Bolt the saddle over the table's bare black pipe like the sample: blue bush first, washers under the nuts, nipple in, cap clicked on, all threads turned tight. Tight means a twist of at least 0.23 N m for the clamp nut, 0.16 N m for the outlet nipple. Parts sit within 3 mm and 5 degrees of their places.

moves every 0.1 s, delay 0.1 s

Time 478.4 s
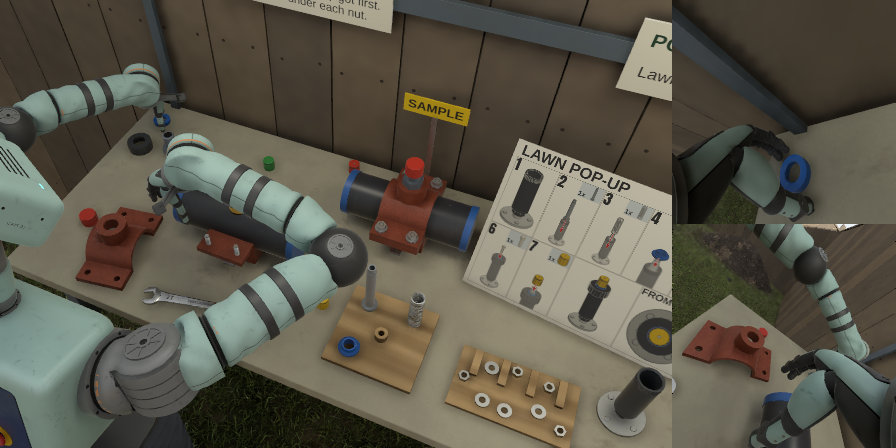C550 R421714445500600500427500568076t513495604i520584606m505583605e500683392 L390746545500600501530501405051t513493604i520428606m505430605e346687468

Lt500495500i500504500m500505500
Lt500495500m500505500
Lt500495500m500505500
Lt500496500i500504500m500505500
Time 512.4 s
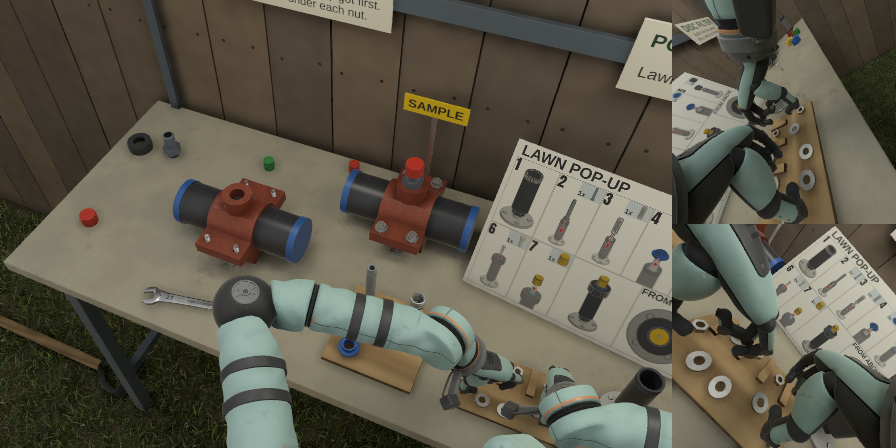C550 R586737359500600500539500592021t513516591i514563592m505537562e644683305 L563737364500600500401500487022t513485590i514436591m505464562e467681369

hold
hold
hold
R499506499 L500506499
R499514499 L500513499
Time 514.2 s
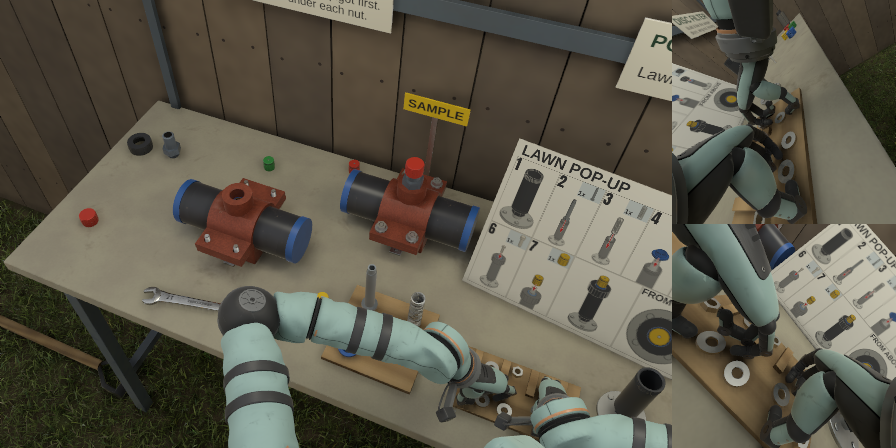C550 R586748359500600500539500592021t513516590i514562591m505537562e643691305 L563748364500600500401500487015t514480589i514442590m505464560e468689369

Lt500499500i500500501m500500497
Ri499502502 Lt500502501
L499499500i499498501m500500498
Ri499503502 Lt500505501i499494501m500500501
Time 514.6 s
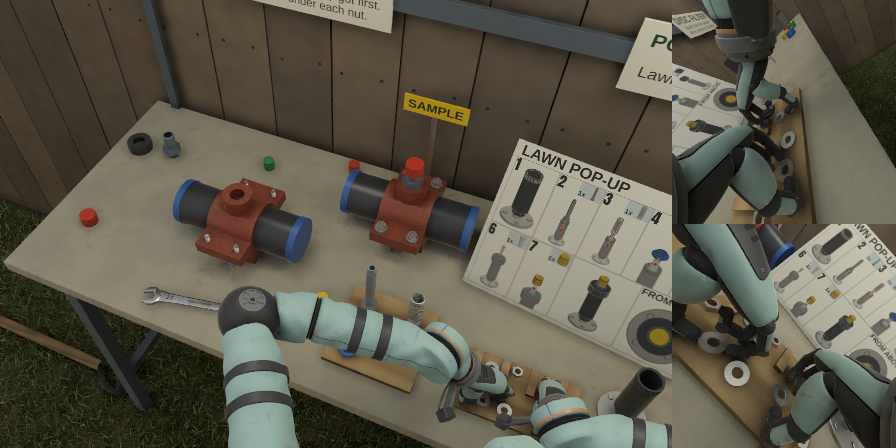C550 R586748359500600500539500592021t513515590i514562591m505537562e643691305 L563748364500600500401500487013t514479590i514443590m505464557e468689369

Li499495501m500500502
Lm500500503
hold
Ri499503502
Rt501503500i500499502 Lt500496500i500503501m500500501
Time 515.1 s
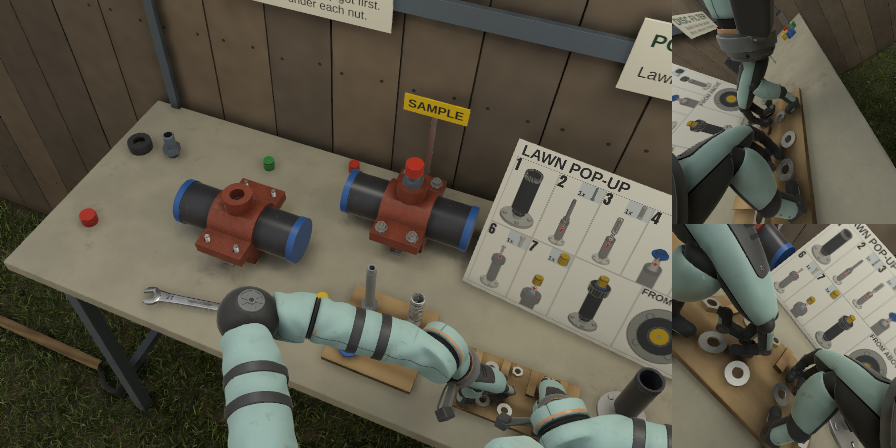C550 R586748359500600500539500592022t513515590i514563591m505537562e643691305 L562748364500600500401500487018t514483590i514439590m505464560e468689369

Rt501505500i501496501 Lt501494499i501506500
Ri501495501 Lt501491499i501508499m500500498
Rt500503500i500495500 Lt501492498i501507498
Rt500502500i500495500 Lt500497499i500503499m500500497
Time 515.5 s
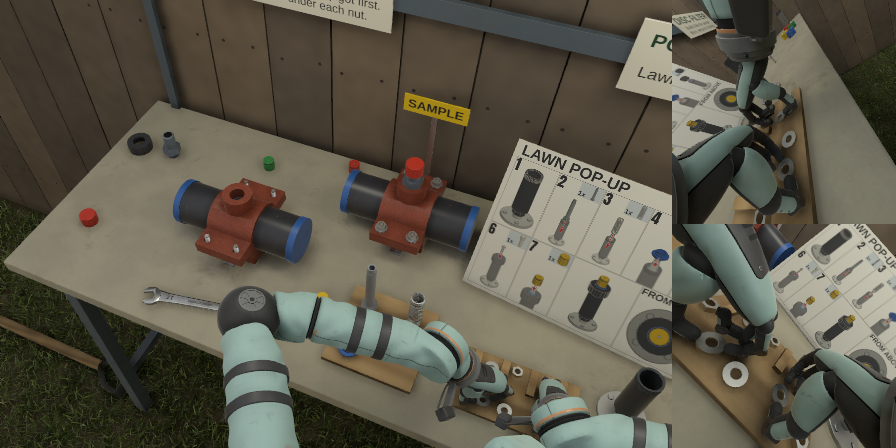C550 R586748359500600500539500592015t514520590i514559591m505537562e643691305 L563748364500600500401500487011t514477590i515444590m505464559e468689369

Rt500502500i500496501 Lt500497499m500500497
Rt500502500i500496501 Lt501496499i501505499
Rt500503500i500496501 Lm500500498
Rt500499500i500499500 Lt500497500i500503500m500499499
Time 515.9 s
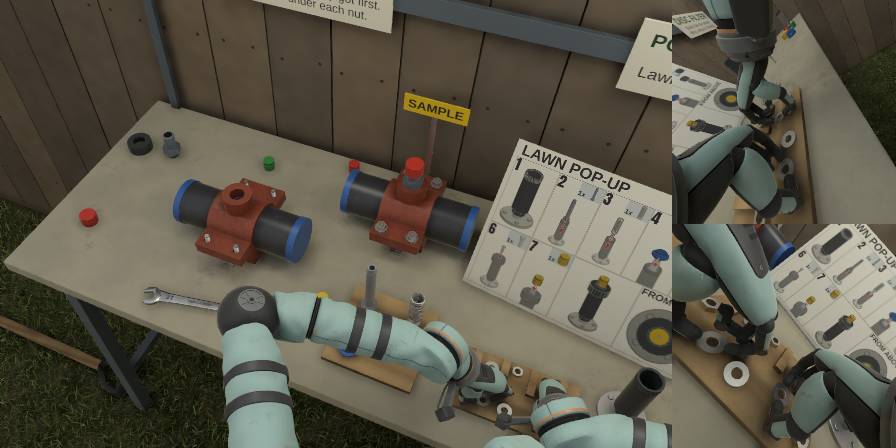C550 R586748359500600500539500592011t514522591i515555591m505537562e643691305 L563748364500600500401500487011t515477590i515444590m505464556e468689369

Rt500502499i500497499m500500499
Rm500500497
Rt501504499 Lt500498499m500500501
Ri501496499m500500497
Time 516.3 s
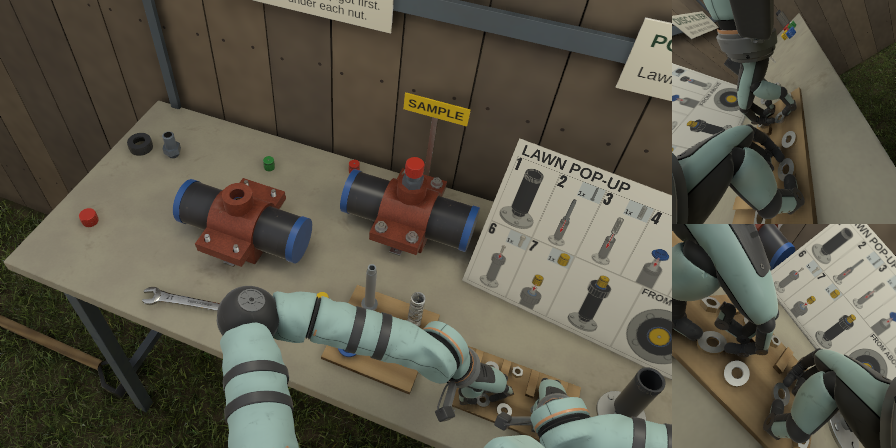C550 R586748359500600500539500592011t514522590i515555591m505537560e643691305 L563748364500600500401500487011t514477590i514444591m505463555e468689369

R500499499t501504499i501495499m500500497
L499499499
R500498499t500506498i501493498m500500497 L499498499
R500497499 L500497499
